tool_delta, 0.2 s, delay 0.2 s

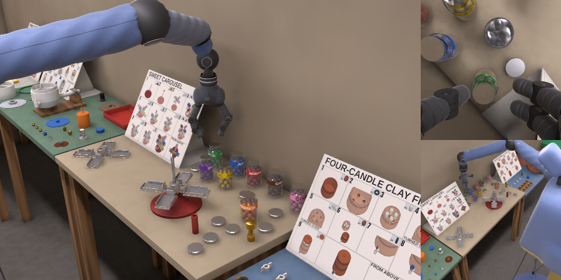R -35 747 1736, -1 100 -1, -99 -1 12, 51, tips 0 -38 176, 15 36 178, -15 36 178. Base. Camera 899, -2 41 91, 100 5 0

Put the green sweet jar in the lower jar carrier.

R477487513502499506500t500500500i500500500m500500500 B500500500
